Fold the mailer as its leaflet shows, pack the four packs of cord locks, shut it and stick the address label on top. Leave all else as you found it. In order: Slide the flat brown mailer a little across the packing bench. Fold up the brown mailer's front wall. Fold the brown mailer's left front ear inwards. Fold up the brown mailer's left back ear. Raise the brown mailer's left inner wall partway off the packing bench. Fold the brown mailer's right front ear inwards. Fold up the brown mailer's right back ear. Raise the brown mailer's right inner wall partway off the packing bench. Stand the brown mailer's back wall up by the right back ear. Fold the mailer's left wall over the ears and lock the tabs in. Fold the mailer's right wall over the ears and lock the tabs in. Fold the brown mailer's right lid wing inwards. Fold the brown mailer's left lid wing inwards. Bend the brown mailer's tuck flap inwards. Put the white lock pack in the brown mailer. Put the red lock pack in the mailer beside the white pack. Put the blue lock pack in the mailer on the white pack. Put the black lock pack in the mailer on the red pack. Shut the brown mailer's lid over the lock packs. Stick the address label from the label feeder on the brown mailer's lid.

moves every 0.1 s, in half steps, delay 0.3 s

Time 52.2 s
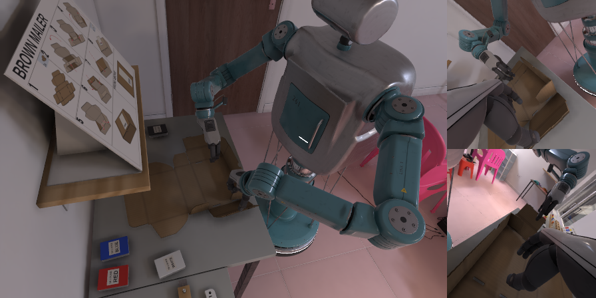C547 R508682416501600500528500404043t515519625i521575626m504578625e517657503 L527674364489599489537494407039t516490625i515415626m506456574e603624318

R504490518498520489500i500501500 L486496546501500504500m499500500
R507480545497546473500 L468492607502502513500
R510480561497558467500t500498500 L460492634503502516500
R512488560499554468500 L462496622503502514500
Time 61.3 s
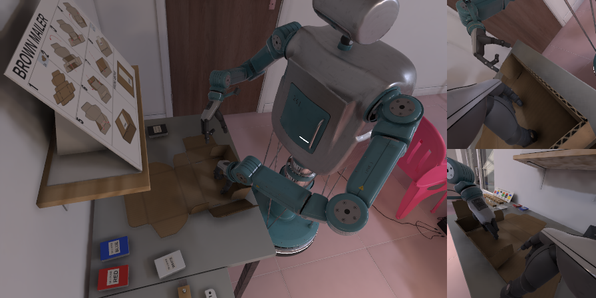C547 R512686443534585460424500434063t515495625i517600626m506545591e552665536 L516701394476597491536500407036t513489624i515419625m506457573e590641333

hold
hold
R479504488502482513500t500503501i500495501e472500488
R459506479504464525500t500508501i500488501e445494480
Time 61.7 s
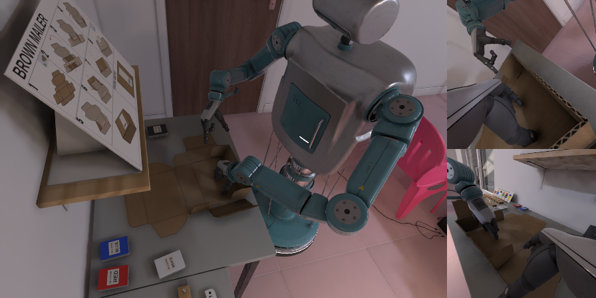C547 R512686443534585460424500435070t515489623i515603625m506543575e552665536 L516701394476597491536500407036t513489624i515419625m506457573e590641333

R449506475504456529500t500511501i500488501e434488476
R451506476504456531500t500512500i500491498
R453508477504456531500t500510496i500491490
R453508477504456531500t500510490i501488482
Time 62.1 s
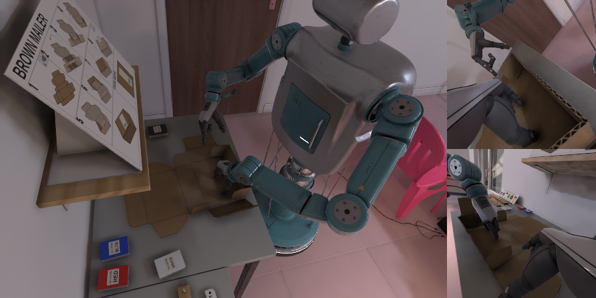C547 R508687441531588465434494425064t515492624i515598626m506543574e547664534 L516701394476597491536500407036t513489624i515419625m506457573e590641333

R451508476504456531500t501512483i501490485
R451508476504456531500t501509486i501491492
R453508477504458531500t501510491i501497498
R455508477504458531500t500503497i500497500
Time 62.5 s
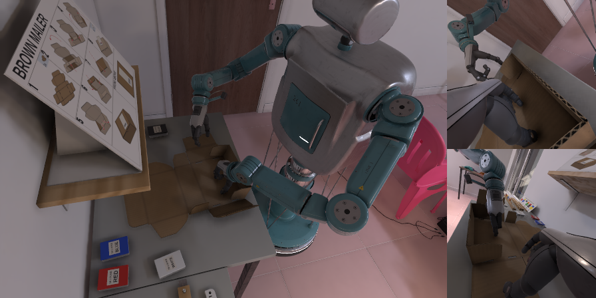C547 R497689436520595477464485408040t515507621i515581616m506543574e534661528 L516701394476597491536500407036t513489624i515419625m506457573e590641333

R452508479504456531500t500504499
R452510479504456531500t500501500i500498500
R456514480502460529500
R463520485502466524500i500497499
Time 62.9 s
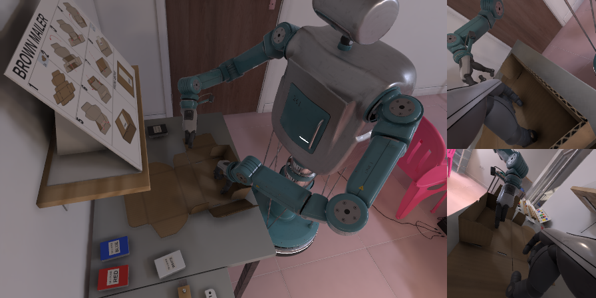C547 R487690432504598483498483401025t517519606i517574608m506543574e525659519 L516701394476597491536500407036t513489624i515419625m506457573e590641333

R473534492500478517500t500504499i501495498m500500497
R484548498499488508500t500499500i500499500m500501500
R491552501499496504500t501500500i499503501m500500501
R496548501t500499500i499503501
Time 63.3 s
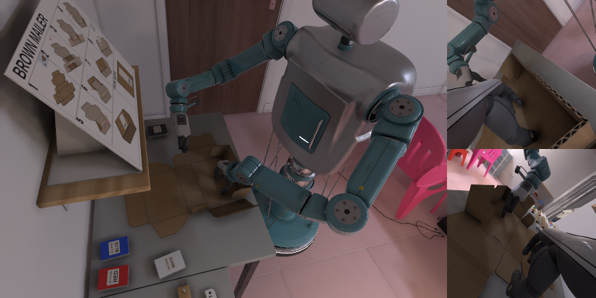C547 R478693428489598484530488405023t516520606i517572608m506543574e518656511 L516701394476597491536500407036t513489624i515419625m506457573e590641333

R498540499500500500500i500502500
R498530499
R499516497
Rt500500501
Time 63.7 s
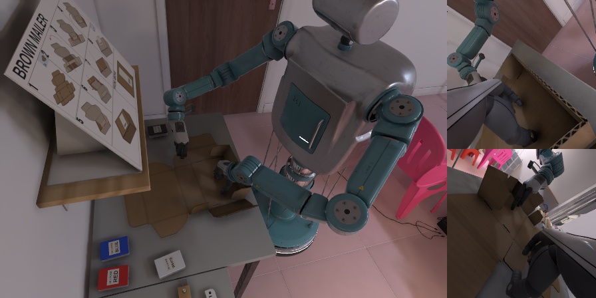C547 R476702428486597482536488407022t517521606i517572608m506543574e520658508 L516701394476597491536500407036t513489624i515419625m506457573e590641333

hold
hold
R502506490
R504504482498498499500t500499502
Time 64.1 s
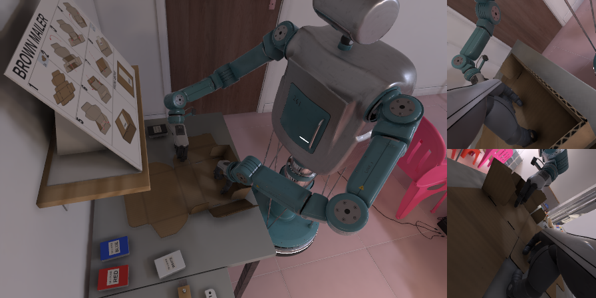C547 R475705428485597482536488407022t516521605i517573607m506543574e520659508 L516701394476597491536500407036t513489624i515419625m506457573e590641333

R506504479
R507506481
R505506487
R504506489501500498500
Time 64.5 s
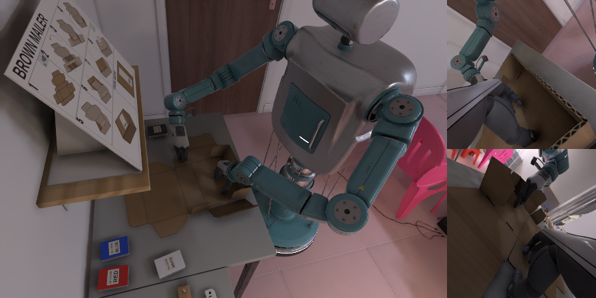C547 R476705426485597482536488408022t516521606i517573607m506543574e520659507 L516701394476597491536500407036t513489624i515419625m506457573e590641333

R504502489503500499500t501502500
R504494489504500499500
R504486489506500502500t501504499
R504480489508500503500
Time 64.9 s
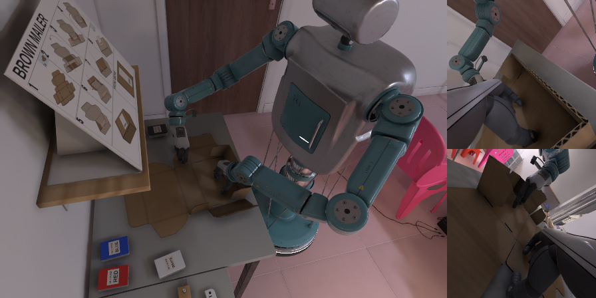C547 R476705425485597483536489407024t516519608i517573607m506543574e520659506 L516701395476597491536500407037t513489624i515419625m506457573e590641333

R505476485509500503500t501506497
R507472479513500505500t501507497
R512470472515498505500
R517472466518498504500t501508497
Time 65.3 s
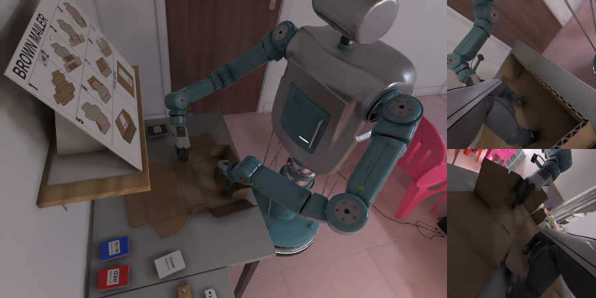C547 R477702424483598488536495407026t517517608i517573607m506543574e519658505 L516701395476597491536500407037t513489624i515419625m506457573e590641333

R519478458516500504500t501509497
R521486452512500502500
R523496449t502508498
R522506451503500499500t503507498
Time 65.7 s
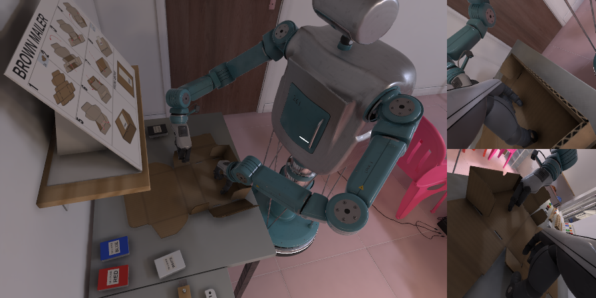C547 R478695421478598500536508407025t516519606i517573607m506543574e515655501 L516701394476597491536500407037t513490624i515419625m506457573e590641333

R519518454
R517524457
R517530464t504499502
R513528464t502498502
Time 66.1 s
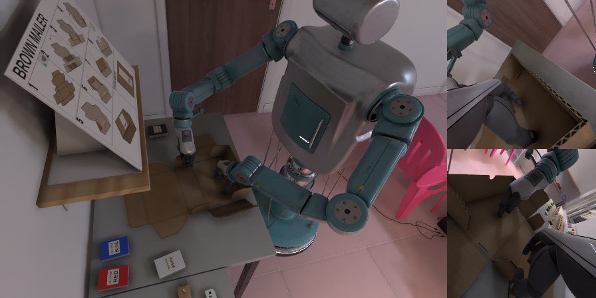C547 R482691411477597503536512408017t515526603i517573607m506543574e513653493 L516701394476597491536500407037t513489624i514419625m506457573e590641333

R510528467t501497502
R508532473t500497502
R506532479t499497502
R504530484t499497502
